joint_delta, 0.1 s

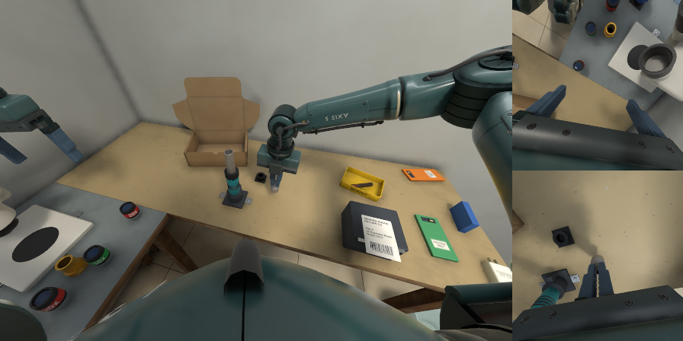R joints 105 23 -117 97 -78 67 89, 457 -82 73, 0 1 -100, -35 -94 -1, 6. L joints -21 115 24 98 114 -88 18, 408 431 243, 0 0 -100, 0 100 0, 110. Torso joints 313. Base. Head -3 46. Camera 110 -4 482, 70 -3 -72, -5 -100 0

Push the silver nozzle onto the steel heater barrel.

R546512534503545554485494 B500500500
